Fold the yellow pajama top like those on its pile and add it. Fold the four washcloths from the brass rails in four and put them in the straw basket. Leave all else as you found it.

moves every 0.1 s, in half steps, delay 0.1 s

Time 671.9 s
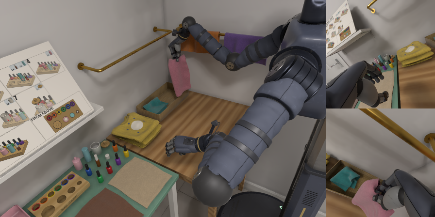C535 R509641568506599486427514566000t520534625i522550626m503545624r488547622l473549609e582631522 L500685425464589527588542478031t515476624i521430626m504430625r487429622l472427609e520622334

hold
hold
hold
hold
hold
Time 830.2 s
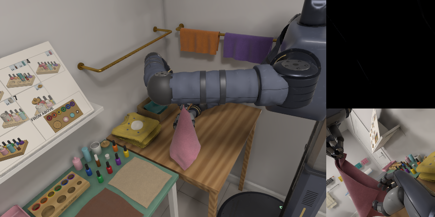C535 R513680453501515401402479496034t515522624i521572625m504571625r487572622l473574609e610656510 L512638439505590458401508507000t518461624i523448626m506454624r487453622l473452609e495586389

R496498487
R497500490
R500498491
R502498490
R503500492
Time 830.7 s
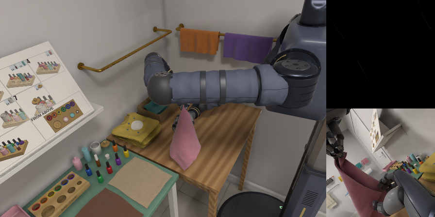C535 R512679450501515401402479496034t515522624i521572625m504571625r487572622l473574609e610656508 L512638439505590458401508507000t518461624i523448626m506454624r487453622l473452609e495586389

R507500492
R511500490
R513500489
R511500490
R510500493
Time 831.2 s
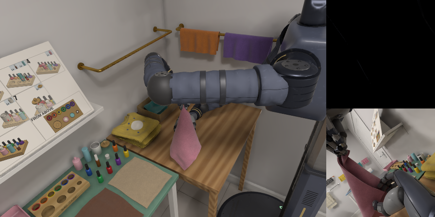C535 R514679448501515401402479496034t515522624i521572625m504571625r487572622l473574609e611657508 L512638439505590458401508507000t518461624i523448626m506454624r487453622l473452609e495586389

R509500496
hold
hold
hold
hold
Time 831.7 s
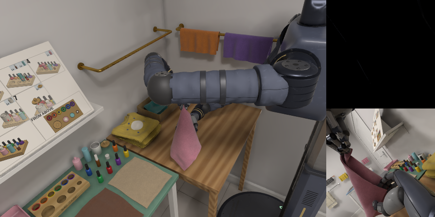C535 R516679447501515401402479496034t515522624i521572625m504571625r487572622l473574609e613657508 L512638439505590458401508507000t518461624i523448626m506454624r487453622l473452609e495586389

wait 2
Rt500502500i500497500m500496500r500496500l500496500
R499500498t500504500i500496500m500495500r500494500l500495500
Ri500496500m500495500r500494500l500495500
Rt500504500i500496500m500495500r500494500l500495500
Rt500503500i500496500m500495500r500494500l500495500
Rt500503500i500496500m500495500r500494500l500496500
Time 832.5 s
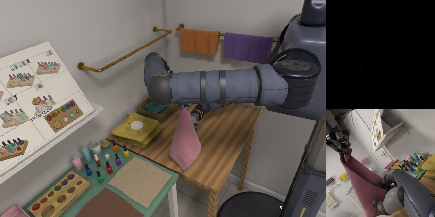C535 R516679446501515401402479496026t515526624i521567625m504566625r487566622l473569609e613657508 L512638439505590458401508507000t518461624i523448626m506454624r487453622l473452609e495586389

Rt500503500i500496500m500495500r500494500l500496500
Rt500504500i500496500m500495500r500494500l500496500
Rt500504500i500495500m500494500r500494499l500496500
Rt500504500i500495500m500494500r500494499l500496500
Rt500504500i500495500m500494500r500494500l500496500
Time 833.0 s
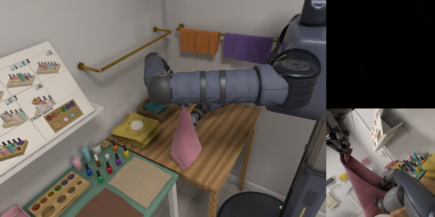C535 R516679446501515401402479496012t515532624i521560625m504557626r487555622l473561609e613657508 L512638439505590458401508507000t518461624i523448626m506454624r487453622l473452609e495586389

Rt500504500i500495500m500494499r500495500l500496500
Rt500504500i500495500m500494499r500496500l500496500
Rt500504500i500495500l500496500
Rt500505500i500494499m500497500l500496500
Rt500506500i500494499l500495500
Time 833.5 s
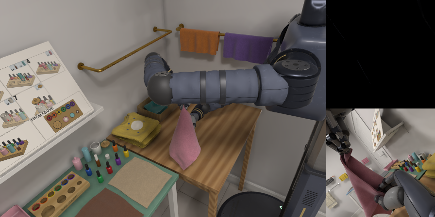C535 R516679446501515401402479496000t515536625i521553626m504549625r487548622l472555609e613657508 L512638439505590458401508507000t518461624i523448626m506454624r487453622l473452609e495586389

Rl500496500
Rt501518494i499490496m501494497
Rt503534484i498481492m502490495
Rt506546473i497475487m502487492
Ri497475487
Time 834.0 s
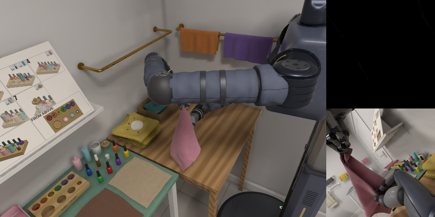C535 R516679446501515401402479496000t515537626i521550625m505548626r487547622l472549609e613657508 L512638439505590458401508507000t518461624i523448626m506454624r487453622l473452609e495586389

hold
R499500498
hold
R499500498
R499500498
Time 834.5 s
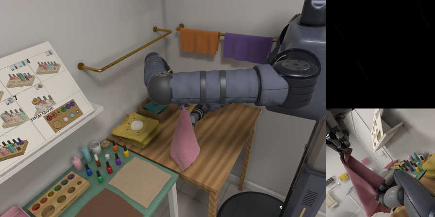C535 R516679446501515401402479496000t516539625i521550626m504546625r487547622l472549609e613657508 L512638439505590458401508507000t518461624i523448626m506454624r487453622l473452609e495586389

hold
hold
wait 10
R501498502502504499500 L498500501500496500500
R500498504502508499500 L495500503500490500500
R502500508501514497500e525504492 L493500503500484500500
